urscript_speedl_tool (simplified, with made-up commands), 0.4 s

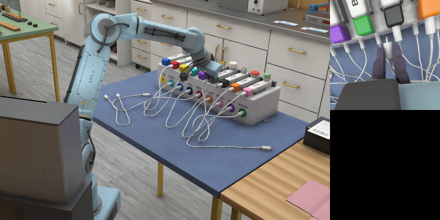R 185 547 1410, 41 85 33, 63 0 -77, 12. Camera 706, 1 44 90, 100 -2 0

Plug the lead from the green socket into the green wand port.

speedl(in_tool([-0.026, -0.071, 0.041, 0.07, 0.00, -0.13]), a=5)
rq_move(253)
